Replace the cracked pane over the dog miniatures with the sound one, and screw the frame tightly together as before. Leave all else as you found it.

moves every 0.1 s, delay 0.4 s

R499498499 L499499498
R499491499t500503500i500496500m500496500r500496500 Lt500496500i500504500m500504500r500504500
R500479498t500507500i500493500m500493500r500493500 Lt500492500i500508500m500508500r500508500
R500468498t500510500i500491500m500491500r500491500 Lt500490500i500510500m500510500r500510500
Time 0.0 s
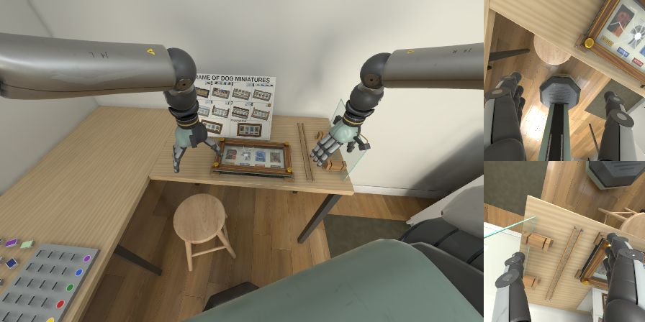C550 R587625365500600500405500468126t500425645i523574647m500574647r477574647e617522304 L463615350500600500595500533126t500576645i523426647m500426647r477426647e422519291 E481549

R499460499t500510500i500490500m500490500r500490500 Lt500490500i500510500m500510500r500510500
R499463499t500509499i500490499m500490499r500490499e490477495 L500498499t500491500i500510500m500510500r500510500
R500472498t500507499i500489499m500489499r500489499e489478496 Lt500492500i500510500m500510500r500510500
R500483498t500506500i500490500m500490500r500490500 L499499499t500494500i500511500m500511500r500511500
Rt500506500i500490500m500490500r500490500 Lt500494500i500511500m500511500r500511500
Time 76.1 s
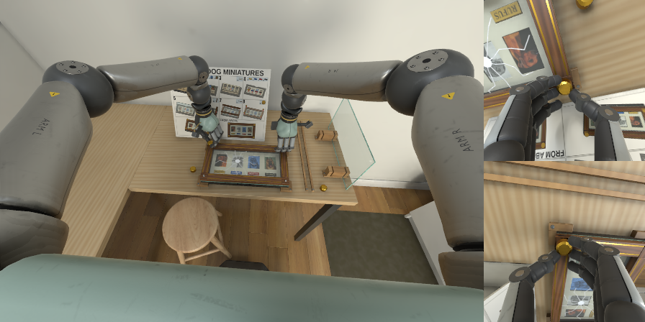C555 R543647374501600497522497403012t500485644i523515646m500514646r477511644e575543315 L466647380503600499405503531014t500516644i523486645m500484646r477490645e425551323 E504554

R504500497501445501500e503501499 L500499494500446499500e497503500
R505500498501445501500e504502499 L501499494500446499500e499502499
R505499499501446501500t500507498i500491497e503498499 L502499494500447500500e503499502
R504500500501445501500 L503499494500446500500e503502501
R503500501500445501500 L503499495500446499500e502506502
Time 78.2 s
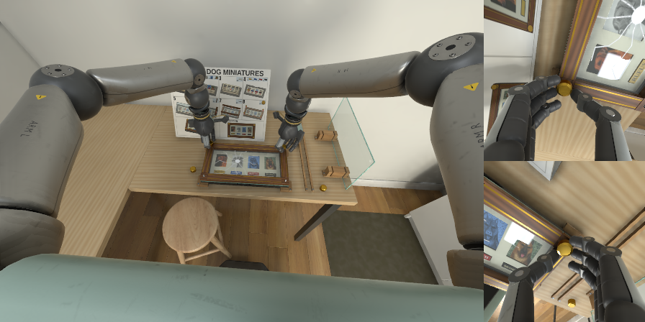C555 R546647372503600502588497548020t500482644i523518646m500519647r477514645e579538314 L463647378500600503496503400022t500520645i523483646m500480647r477488645e420552322 E504554

R497499501499555499500m500499501 L503499501500554500500
R497499502499554499500 L503499500500554500500e514488502
R497500502500554499500m500499500 L503499500500554500500r500499500
R498499503500555499500e492507501 L504499499500555500500e513498503
R499499503499555500500e491502502 L504499499500555500500e510505503
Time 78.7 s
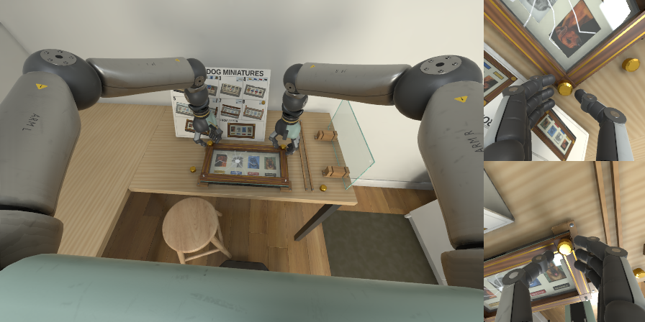C555 R544646372503600498586497449033t500474644i523524646m500525646r477523646e579547315 L465647380503600501412503452032t500526645i523477647m500476646r477477647e423545323 E504554

R499499504500554500500 L503500497500554500500e508503502
R501500503500554499500e494504501 L503499497500554500500e509501501
R503499503499554500500 L503498497500554500500e508502502
R502498503500554500500e498503500 L502499496500554500500e507503501
R504500501499555499500e500503500 L502500495500554500500e506502502
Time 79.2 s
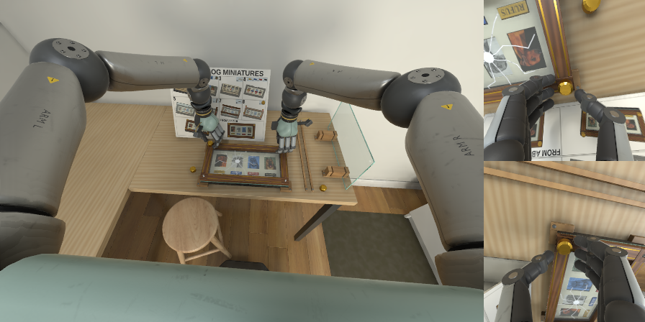C555 R542646374500600497510497401032t500474644i523524646m500524647r477523646e577550315 L466647380503600498409503542032t500526645i523477647m500476646r477476647e428543324 E504554

R504499502499555499500e500503500 L501499495501555500500e506500502
R505499501500555500500e504505499 L500498495501555500500e504500500
R505499499500554500500e506505499 L499499495500554500500e503500500
R505499498500555500500e504502499 L499500495500555500500e502500499
R504498498500555500500e503500499 L498499496500555500500e500500499
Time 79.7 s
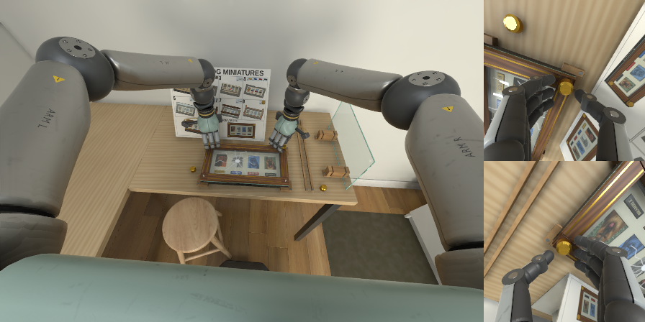C555 R544646377497600498413497450032t500474644i523524646m500524646r477523646e578551315 L467647378500600497501503600032t500526645i523477647m500476646r477476647e430542324 E504554

R505498497499555500500e504501499 L497499496500554500500e499502500
R504499496499554500500e504500499 L497499497500554500500e497501500
R503499494500554500500e503497499 L497499498500555500500e499499499
R502499494500555500500e502500499 L496499498500555500500e497501499
R501500494499555500500e499502500 L496499499500554500500e497497499
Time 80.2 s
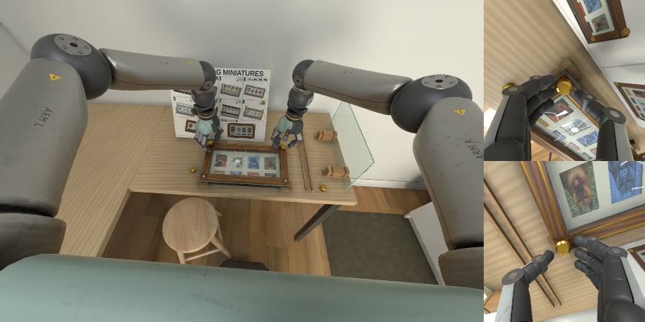C555 R546647377497600501408497540032t500474644i523524646m500524646r477523646e582552314 L466647377497600498581503559032t500526645i523477647m500476646r477476647e429541324 E504554

R501501493499555500500e499505502 L496501499500555500500
R500500494499555499500e497510500 L497501501500554500500
R499501495500551500500e498512501 L498501501500550500500
R499501496500531500500 L498500500500531500500
R501498498500511500500 L499498499501511500500
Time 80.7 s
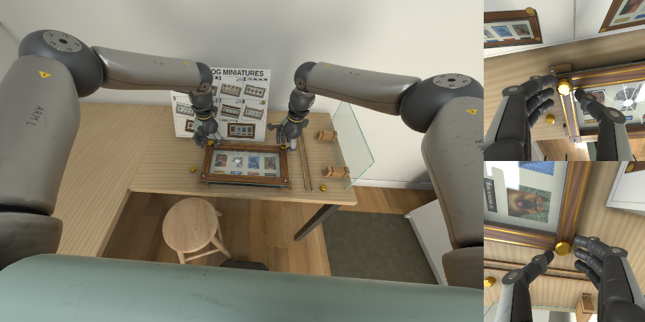C555 R548647375500600503488497599032t500474644i523524646m500524646r477523646e586551313 L465647377497600501592503460032t500526645i523477647m500476646r477476647e427540323 E504554

hold
L500499499
Ri500499500m500499500r500499500 Lt500498500i500502500m500501500r500502500
R500500499500499500500t500504500i500496500m500495500r500496500 Lt500495500i500505500m500504500r500505500
Rt500507500i500492500 L500500499500499500500t500495500m500508500
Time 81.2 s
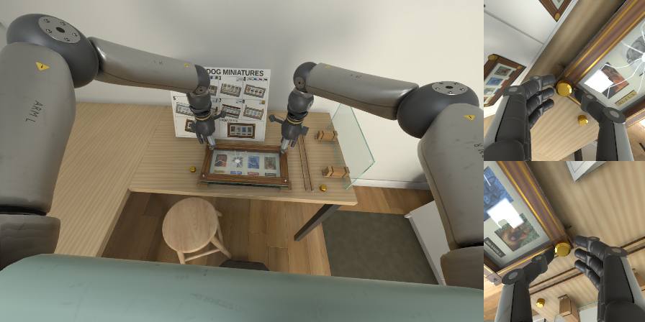C555 R547647373501600503547497588032t500474644i523524646m500524646r477523646e586554313 L464648377498600503553503415032t500526645i523477647m500476646r477476647e428535322 E504554

R499499499500499500500t500509500i500496500m500495500r500496500 Lt500495500i500505500m500504500r500505500
R499499499500498500500t500504500i500496500m500495500r500496500 L500499498500498500500t500495500i500505500m500504500r500505500
Ri500496500m500495500r500496500 Lt500497500i500501500m500499500r500502500
R501499499500497500500i500501500m500501500r500501500 L500499498500497500500t500497499i500500499m500502500
R501499500501491500500t500503499i500501500m500500499r500500499 L501499498500491500500t500495498i500501499m500504499r500501499
R501499500501482500500t500506498i500499499m500498499r500499499 L501499498500482500500t500497498m500503499r500500499
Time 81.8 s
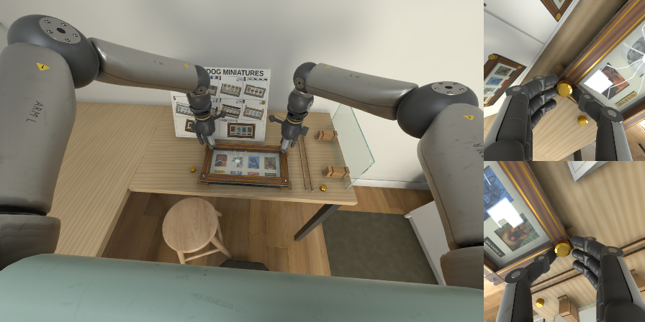C555 R547647373501600503545497589022t500479644i523518646m500519646r477520646e586555313 L464648377498600503554503416023t500521645i523481647m500481646r477481647e428535322 E504554

R501499501500467500500t500505499i500499500m500498500 L502499498500466500500t500496499i500502500m500505499r500502500
R501499503500453500500t500505499m500498500 L503499498500453500500r500501500
R499499504501446500500t500505498i500499500m500498499r500499500e492490503 L503499498500447500500i500502500m500505499r500502500
R499499504501446501500t500506498m500497499r500498500e491486503 L503499499500446500500t500496498m500506498
R497499504500446501500t500507498i500498499 L504499500500446500500t500495498i500503499r500502499
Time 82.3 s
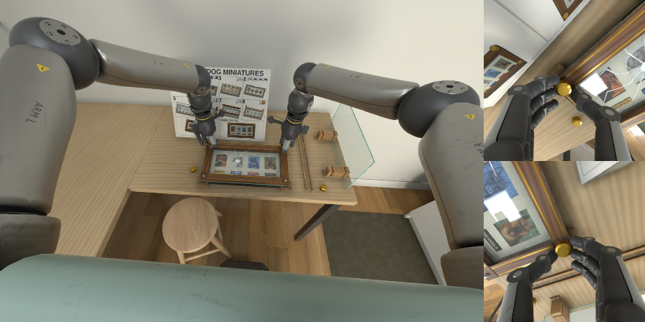C555 R547647374501600503531497595018t500481644i523517646m500517646r477517646e586554313 L464648377498600502567503425019t500517644i523484646m500481647r477484646e428536323 E504554

R496499503501445500500t500507497i500497499m500497499r500498499 L504499500500446500500t500494498m500506498r500502499
R495499501501444501500t500508497m500497499r500498499 L503499501500445500500t500493498i500504499m500507498r500502499
R494499500500445501500 L502499501500445500500t500492497r500502499
R494499499500446500500t500508497i500496499m500495499r500497500 L502499501500446500500
R493499498501446500500r500498500e486499503 L501499501500446500500t500492497i500505498m500508498r500502500e507505500
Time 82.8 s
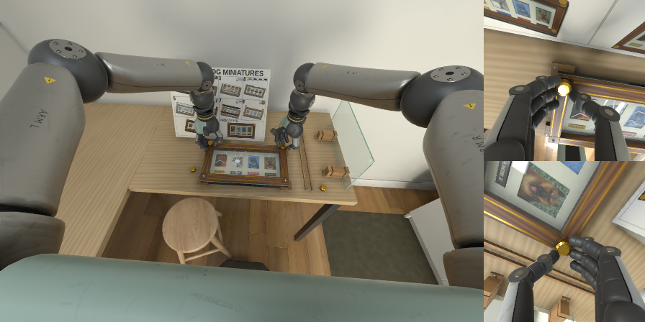C555 R547647376498600502439497579014t500484644i523516646m500515646r477515646e583548314 L466648376497600499599503513017t500516644i523485646m500482647r477486646e427544324 E504554

R494499497501445501500e489503502 L500499501500446501500
R495500496500445501500t500508497i500496499r500499500e489503503 L500499501500446501500t500493498i500504499e507503502
R495499495500446500500i500495499m500495498e489503503 L499499501500445500500t500494498i500503499m500506498e504501502
R496499494501446500500r500499500e491504502 L498499501500445500500t500492497i500503499m500506498e502503501
R497499493501446501500e493503501 L497499500500446500500t500491497i500504499e500503499
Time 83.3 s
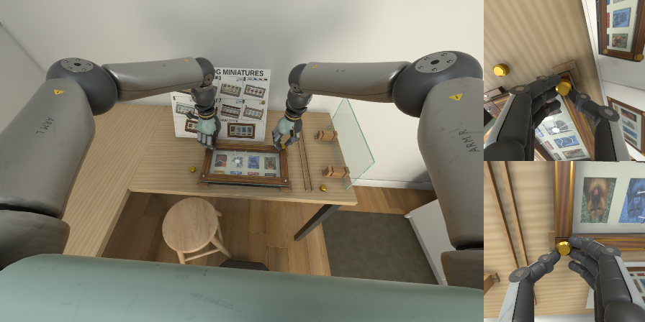C555 R545647377497600500401497487012t500485643i523515646m500514646r477512645e577544315 L467648378499600497539503592015t500515644i523486646m500483647r477488645e427550324 E504554

R498499493501446501500e495500501 L497499499500446500500
R499499493501445500500e495501501 L497499499500446500500e498504500
R500499493501445500500e497502501 L497499498500446500500e498502500
R502499493501446501500e499502500 L497499497500446500500e497502500
R503499494501446501500e500501500 L498499497499446499500e497503499
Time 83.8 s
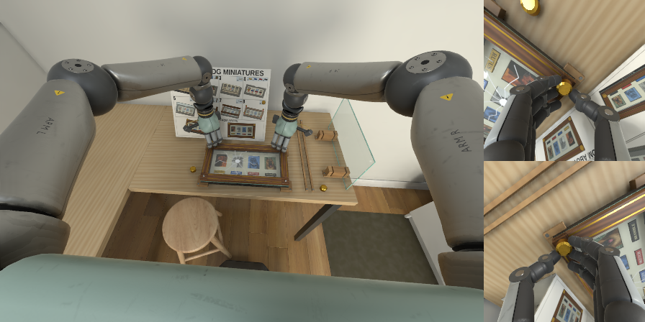C555 R543647375498600497461497408011t500485643i523515646m500514646r477511645e574543315 L467648380502600498440503580015t500516644i523487646m500483647r477489645e427551323 E504554

R504499495501445500500e499501500 L498499496500446499500e496500499
R504499496501445500500e500499500 L499499495500446500500e498499498
R505499496501446501500t500506498e503500500 L500499495500446500500e498501500
R505499498500446501500t500507498i500493498m500493498e504501499 L500499495500446499500e499500500
R505499499501445501500e502499499 L501499495500445499500e501500500
